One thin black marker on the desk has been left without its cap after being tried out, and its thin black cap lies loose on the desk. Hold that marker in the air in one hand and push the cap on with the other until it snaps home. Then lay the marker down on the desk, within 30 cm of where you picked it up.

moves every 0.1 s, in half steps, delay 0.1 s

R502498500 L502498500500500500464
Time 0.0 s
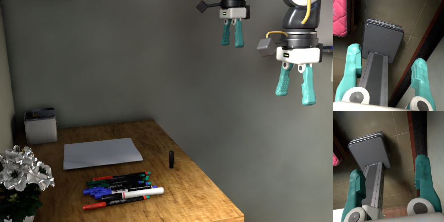C515 R548526508500600500472500596072e617437498 L565545425500600500472500596072e625443416

L495502505501502504500
L484508515499506508500
L467518530501510514500
L448528548500514520500
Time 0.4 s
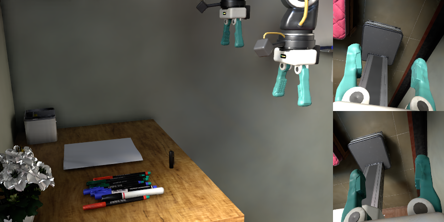C515 R548526508500600500472500596072e617437498 L561547427496600500475499597055e623445417

L432536561499518529500
L423540571500522533500
L422540573500524535500
L422540573500524535500
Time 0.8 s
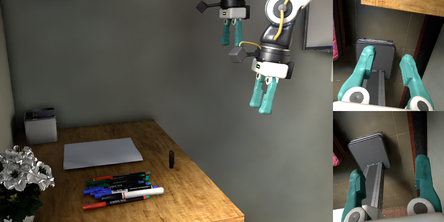C515 R548526508500600500472500596072e617437498 L547555440478598501489496599036e615451424

R504498497 L420542574501524536500
L420542574501524536500
L420540574501524536500
L420538574500524535500
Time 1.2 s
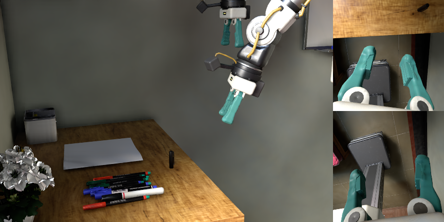C515 R548526508500600500472500596072e617437498 L531563454458590506505496600036e608462433

L421542571500522535500
L423546569500522535500
L430554560501518530500
L440562548502514522500
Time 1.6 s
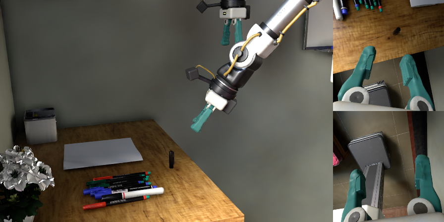C515 R548526508500600500472500596072e617437498 L516573467442580512520499598036e602479442

L456562528501508514500
L472552515
L489530504501502504500
L496512499
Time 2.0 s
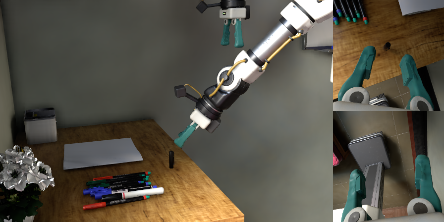C515 R548526508500600500472500596072e617436498 L509583472438577515524500597036e599493444

hold
L502498498
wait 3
L504496499
L504496497
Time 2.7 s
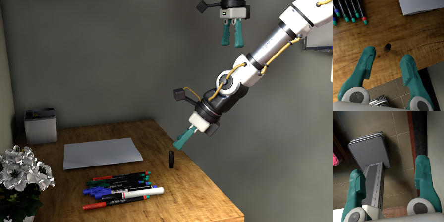C515 R548526508500600500472500596072e617437498 L509584471438577515524500597036e599493444

hold
hold
hold
L496510501
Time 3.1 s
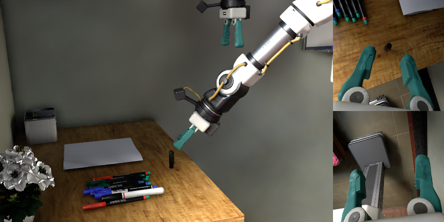C515 R548526508500600500472500596072e617437498 L509583471438577515524500597036e599493444

L489524504
L481536506
L477540508
L479536506
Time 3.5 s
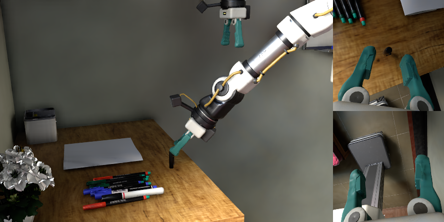C515 R548526508500600500472500596072e617437498 L506590473438577515524500597036e597503442

L484526503
L492512501
hold
hold
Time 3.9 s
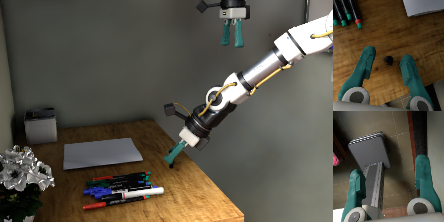C515 R548526508500600500472500596072e617436498 L503593473438577515524500597036e597511441

L502498498502500502464
hold
hold
hold
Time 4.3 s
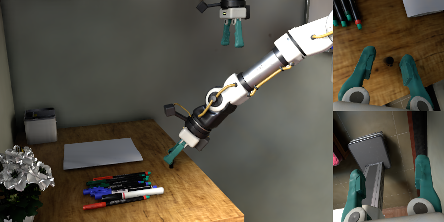C515 R548526508500600500472500596072e617437498 L503593473437576516524499597010e597511440

hold
hold
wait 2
L504480499
L504460499
